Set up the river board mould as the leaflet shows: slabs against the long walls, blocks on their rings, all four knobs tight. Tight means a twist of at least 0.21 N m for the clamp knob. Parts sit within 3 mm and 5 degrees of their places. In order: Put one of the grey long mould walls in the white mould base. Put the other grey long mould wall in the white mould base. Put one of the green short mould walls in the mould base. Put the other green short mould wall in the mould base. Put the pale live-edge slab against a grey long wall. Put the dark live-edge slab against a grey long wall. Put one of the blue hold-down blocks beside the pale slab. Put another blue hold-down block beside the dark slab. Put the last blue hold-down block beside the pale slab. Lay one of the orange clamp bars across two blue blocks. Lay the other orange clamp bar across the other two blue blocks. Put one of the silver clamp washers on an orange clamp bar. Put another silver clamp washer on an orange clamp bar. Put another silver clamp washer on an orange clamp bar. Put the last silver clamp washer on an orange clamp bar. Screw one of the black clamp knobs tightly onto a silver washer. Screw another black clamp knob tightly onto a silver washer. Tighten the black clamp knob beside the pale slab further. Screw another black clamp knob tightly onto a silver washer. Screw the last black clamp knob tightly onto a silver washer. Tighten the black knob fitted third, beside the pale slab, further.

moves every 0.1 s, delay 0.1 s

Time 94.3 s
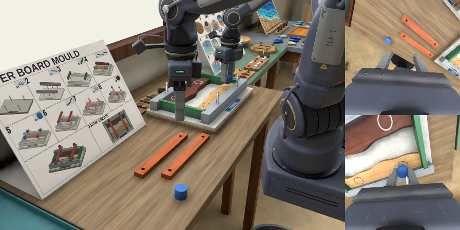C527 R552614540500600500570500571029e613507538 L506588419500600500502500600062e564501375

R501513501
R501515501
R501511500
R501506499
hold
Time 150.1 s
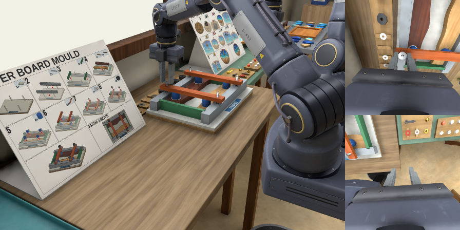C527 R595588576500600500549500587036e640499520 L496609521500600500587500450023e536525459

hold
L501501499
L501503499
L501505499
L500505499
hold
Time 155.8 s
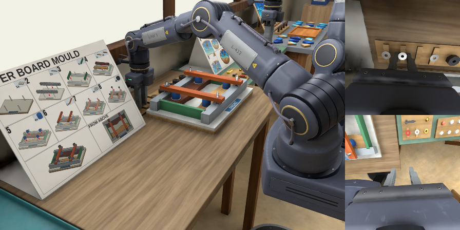C527 R595588576500600500549500587036e640499520 L473630517500600499550500587023e527545467

L500475499
L501461498
L505452497
L513449495
L525455492
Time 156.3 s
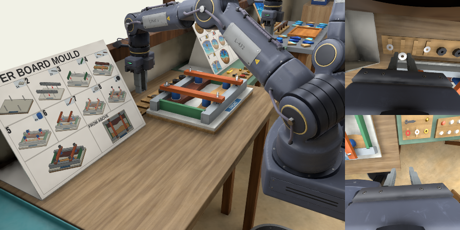C527 R595588576500600500549500587036e640499520 L474613517500600500550500587023e529538464

L537467488
L547480484500500500500e536458485
L551490482
L553496483
L552499483
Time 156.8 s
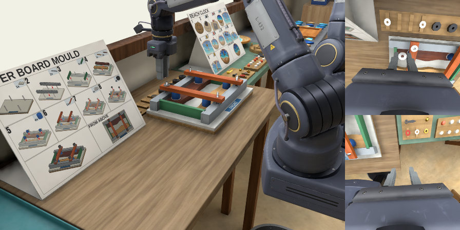C527 R595588576500600500549500587036e640499520 L495601510500600500550500587023e544518457

L553500483
L553499482
L553499483
L553499483
L546501485e526487484
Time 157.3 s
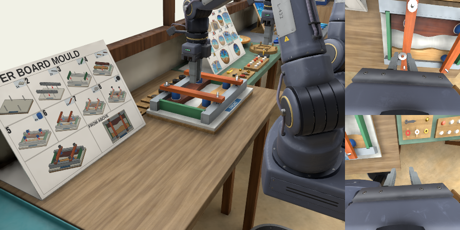C527 R595588576500600500549500587036e640499520 L522601502500600500550500587023e560505447

L534505488
L521508492
L509508496
L502506498
L500503499
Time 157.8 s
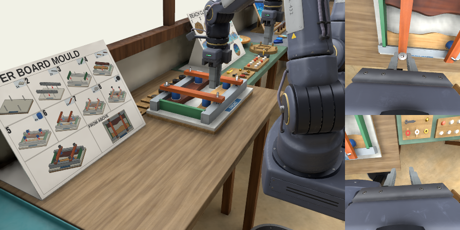C527 R595588576500600500549500587036e640499520 L535604499500600500550500587023e568502442

L500501499
hold
L501500499
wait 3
L503501497
L505503495
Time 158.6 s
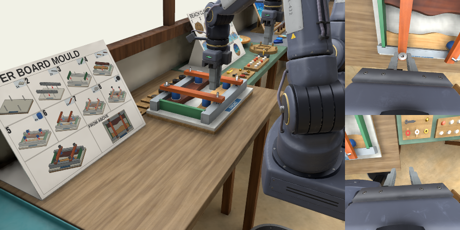C527 R595588576500600500549500587036e640499520 L535605499500600500550500587023e568502443

L507504494
L507504494
L505503496
L503503498
L501503499
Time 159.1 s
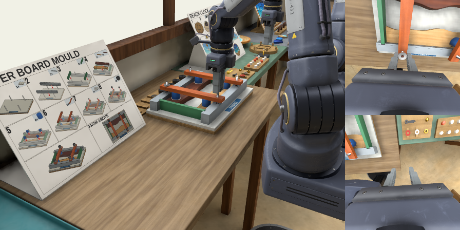C527 R595588576500600500549500587036e640499520 L538607497500600500550500587023e569501442

L500504499
L500504498
L500503498
L500502499
hold
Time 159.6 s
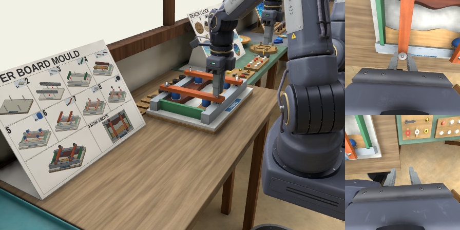C527 R595588576500600500549500587036e640499520 L538609497500600500550500587023e569502443

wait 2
L501501499
L501503499
L500505498
L500505498
hold
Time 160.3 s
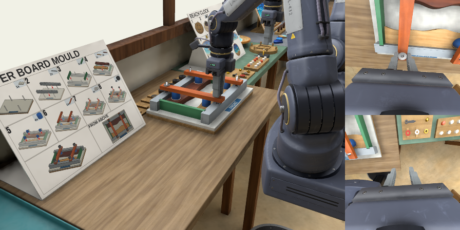C527 R595588576500600500549500587036e640499520 L538611497500600500550500587023e568503444

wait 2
L500499499500500500514
L500499499500500500508
hold
L501500499
hold
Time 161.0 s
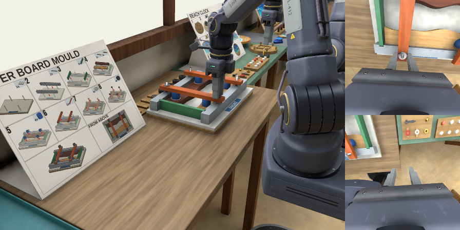C527 R595588576500600500549500587036e640499520 L538611497500600500550500587034e568503445

hold
R497500496 L500495499
R491502492 L500488499
R480505485 L499475497
R468509478 L499461495
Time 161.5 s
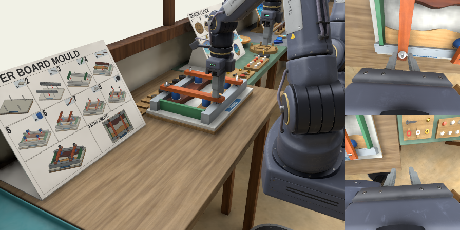C527 R593589575500600500549500587036e640499520 L538609497500600500550500587031e568502444

R459511472 L495455487
R455513469 L490456475
R454513470 L485468463
R452513470 L481480454
R451512472 L479492449e494494459
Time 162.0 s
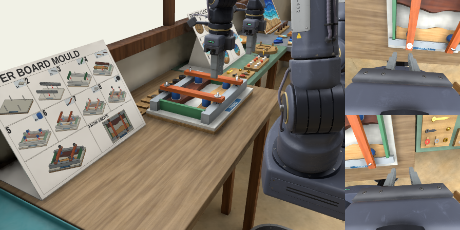C527 R574595562501600500549500587036e634500527 L534590488500600500550500587031e568496427

R452512475e469511521 L479497448e494496460
R451512477 L479499448e492498460
R450513478 L478500448e491500459
R448513480 L478500448e492502459
R448513482 L479500447e493504458
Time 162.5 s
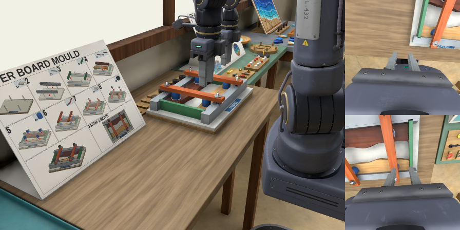C527 R548601550501600500549500587036e616506537 L523588462500600500550500587031e564494405

R448512485 L479500448e495506459
R447512487 L479500447e496509460
R446512490 L478499448
R447511492 L478499449
R447511493 L481499454
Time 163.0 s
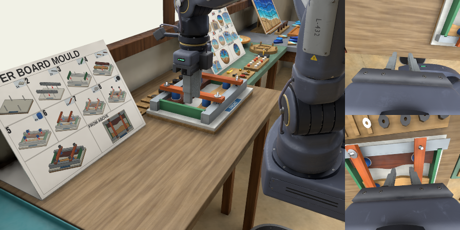C527 R523608542501600500549500587036e591516540 L513588438501600500550499587031e562498383

R446512494 L485499461
R446512495 L490499475
R446512496 L496499489
R453513496
R467516497
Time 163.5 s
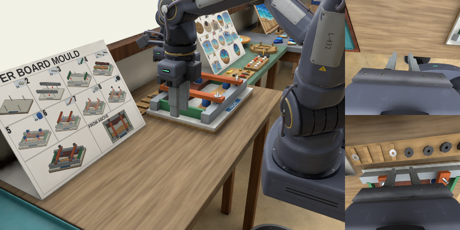C527 R492615538501600500549500587036e567534535 L505588419500600500550500587031e563502373

R482514499
R493509500
R499503501
R501501501
hold
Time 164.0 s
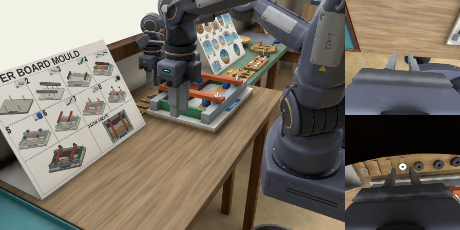C527 R483620537500600500549500587036e559543531 L505588419500600500550500587031e563502373

hold
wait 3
R502499501 L502499501
hold
R502499500500501500500
hold
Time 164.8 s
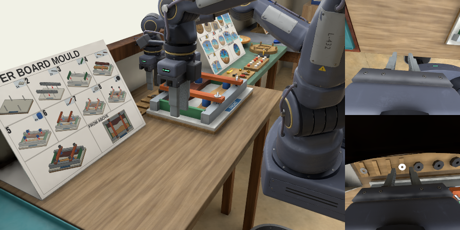C527 R483621538500600500549500587036e559543532 L505588419500600500550500587031e563502373

hold
R501503500
R502508499
R503515499
R503519498
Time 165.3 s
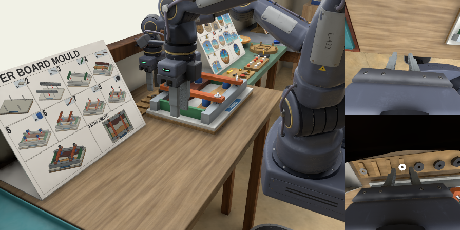C527 R483622537500600500550500587036e559544532 L506588419500600500550500587031e563502373

R502516499
R501511499
R501505500
hold
hold
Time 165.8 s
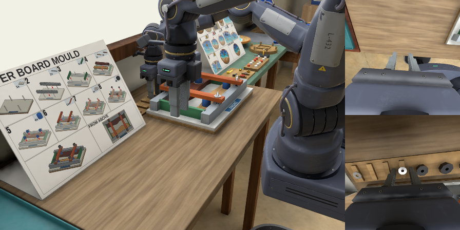C527 R483629537500600500550500587036e558546532 L505588419500600500550500587031e563502373

R501499500500499500464
hold
hold
hold
hold
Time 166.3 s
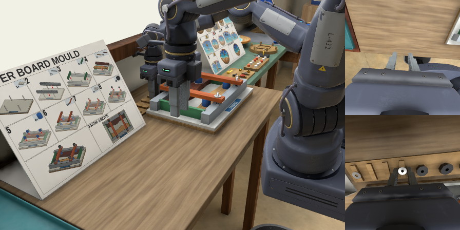C527 R483629537500600500549500587024e558546532 L506588419500600500550500587031e563502373

hold
R501498500
R502493501
R505485503
R514477509
R523472517e523477515
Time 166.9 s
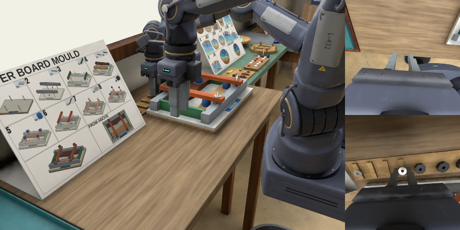C527 R485626538500600500549500587023e559544532 L505588419500600500550500587031e563502373

R532470524500501500500
R536471528
R537472528
R537472528 L501500500
R537472528
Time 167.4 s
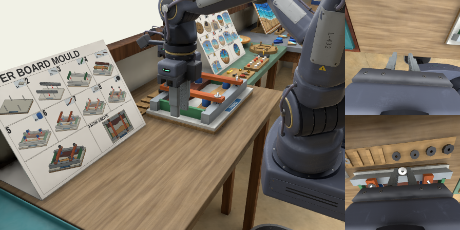C527 R501611550500600500550500587023e573531540 L506588419500600500550500587031e563501374

R535475526
R529483521 L501499500
R521492515
R511501508
R504504503
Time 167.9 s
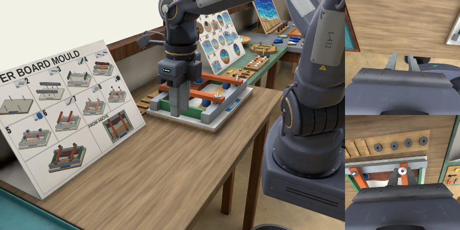C527 R514603561500600500550500587023e588522544 L506588419500600500550500587031e563501374

R501505500
hold
R501501500
hold
hold
R503501498
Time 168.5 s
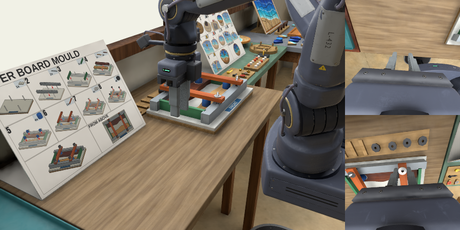C527 R515605562500600500550500587023e588522545 L506588419500600500550500587031e563501374

R506503496
R508505495
R508504496
R505503497
R503503499
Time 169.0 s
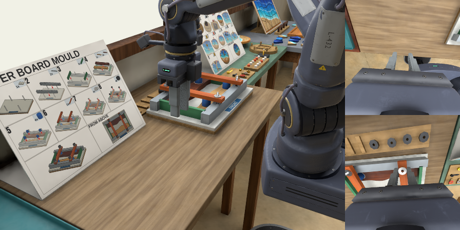C527 R517607560500600500550500587023e589521545 L506588419500600500550500587031e563501374

R501503500
R501503500
R501503499
R501504499
hold
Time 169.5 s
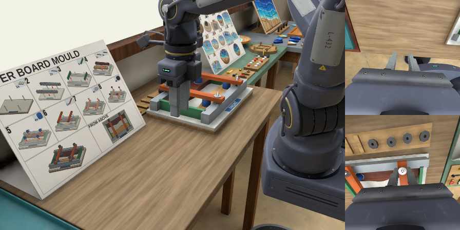C527 R518609560500600500550500587023e589521545 L506588419500600500550500587031e563501374

hold
R501499500
hold
R501500500
R501501500
R501504500
R501505500
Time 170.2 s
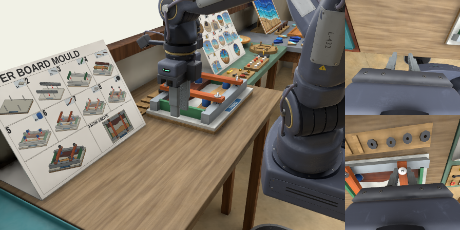C527 R518610560500600500550500587023e589522545 L506588419500600500550500587031e563501374

R501505499
hold
hold
hold
R500499500500500501515
R500499500500500501508
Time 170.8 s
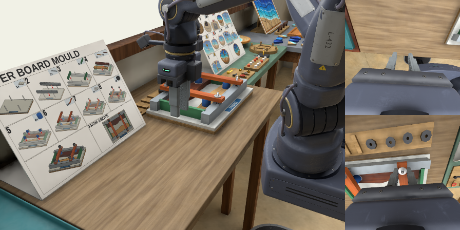C527 R518612560500600500550500587023e589522546 L506588419500600500550500587031e563501374

R501499500
hold
hold
hold
R501498500 L501499501500499500504
R501492500 L498499507500496500500
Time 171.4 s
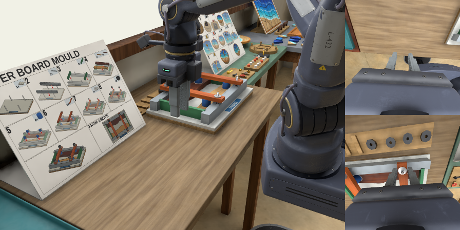C527 R518611560500600500550500587031e589522546 L506588419500600500550500587031e563501374

R501483500 L495499515500492501500
R503468500e509492497 L489500529500486501500
R508456501e514488496 L485499540500480500500
R519454505 L482499548500476500500e493488579
R531460508 L481499550500475501500e492496575
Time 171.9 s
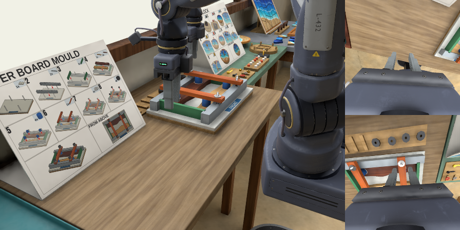C527 R519597561499600500550500587031e593519544 L500588433500600499529501596035e561496392

R544473511 L480500551500474501500
R551485513 L480500551500474501500
R554495513 L481499551500475501500
R553498513 L481499549500475501500
R555499514 L480500550500474501500
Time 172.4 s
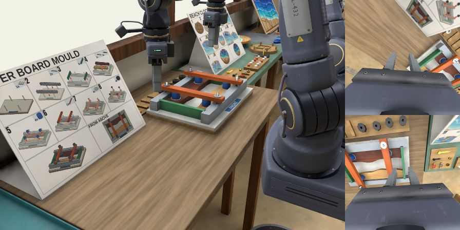C527 R543588567499600500550500587031e612509541 L490588459500600498484502599035e556498426

R555499514 L480500550500474501500
R556499514 L480499551501474502500
R554499513 L480499550501475502500
R553499513 L481499549501475501500
R554499513 L480501549500475501500
